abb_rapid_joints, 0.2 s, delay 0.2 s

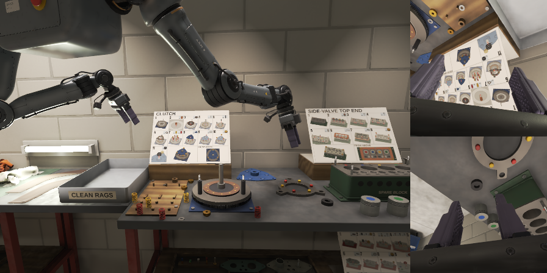R joints 25 25 11 59 18 -87 61, 501 -623 222, -7 -32 -95, 98 -17 -1, 48. L joints -19 9 -26 136 -3 -85 1, 348 75 320, 44 -25 -87, 49 87 0, 94. Torso joints 671. Base. Camera -474 -597 419, 92 35 -18, 35 -94 -2
T_ROB_R: MoveAbsJ [24.6,25.3,10.7,59.5,18.4,-86.8,60.9], vmax, fine, tool0;
T_ROB_R: g_MoveTo 47.9;
T_ROB_L: MoveAbsJ [-19.5,8.6,-25.7,135.9,-3.2,-84.7,0.9], vmax, fine, tool0;
T_ROB_L: g_MoveTo 94.0;
Set_torso [670.8];
Set_base [0.0,0.0,0.0];

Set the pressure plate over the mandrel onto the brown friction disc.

T_ROB_R: MoveAbsJ [26.8,26.0,9.4,56.3,18.9,-85.4,62.2], vmax, fine, tool0;
T_ROB_L: MoveAbsJ [-19.5,8.6,-25.6,135.9,-3.2,-84.6,0.9], vmax, fine, tool0;
Set_base [0.2,0.1,0.0];
